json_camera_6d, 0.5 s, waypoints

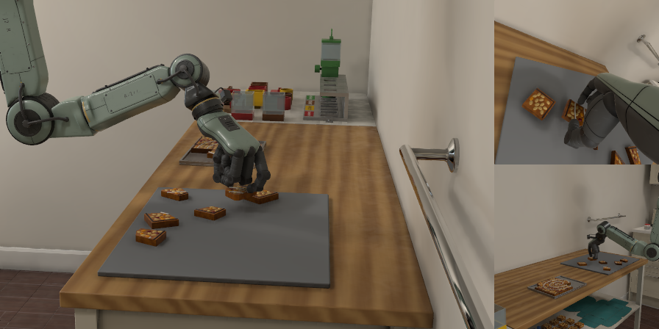R -16 54 1565, -1 97 26, 74 18 -65, 24, tips 22 26 129, 22 86 131, 8 53 76, -13 50 69. Base. Camera 513, 1 -96 -26
{"arm": {"position": [-0.016, 0.054, 1.565], "rotation": [0.674, -0.182, 0.716, 0.739, 0.180, -0.650], "gripper": 0.024, "thumb": [0.022, 0.026, 0.129], "index": [0.022, 0.086, 0.131], "middle": [0.008, 0.053, 0.076], "ring": [-0.013, 0.050, 0.069]}, "base": [0.000, 0.000, 0.000]}

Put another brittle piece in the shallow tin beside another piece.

{"arm": {"position": [-0.047, 0.021, 1.687], "rotation": [0.137, -0.258, 0.956, 0.991, 0.046, -0.129], "gripper": 0.009, "thumb": [0.022, 0.032, 0.127], "index": [0.023, 0.079, 0.128], "middle": [0.008, 0.054, 0.076], "ring": [-0.013, 0.051, 0.067]}, "base": [0.000, 0.000, 0.000]}
